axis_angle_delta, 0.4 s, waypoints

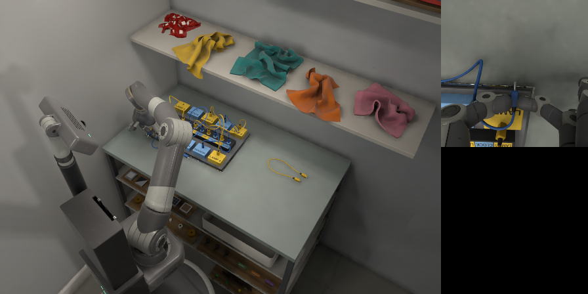R 420 488 36, 12 3 -99, -26 97 0, 5, tips 0 -15 156, 30 107 171, 0 13 159, -30 104 173. Base. Camera -233 -691 1381, 46 48 -74, 73 -69 0

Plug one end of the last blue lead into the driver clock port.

position: 0.1 0.0 -0.6; rotation: -0.64 0.77 -0.05 0.1; gripper: 0.0; thumb: 0.0 1.1 -0.6; index: 0.0 0.0 0.0; middle: 0.0 -2.0 -1.3; ring: 0.0 0.4 -0.3
base: 0.0 0.0 0.0
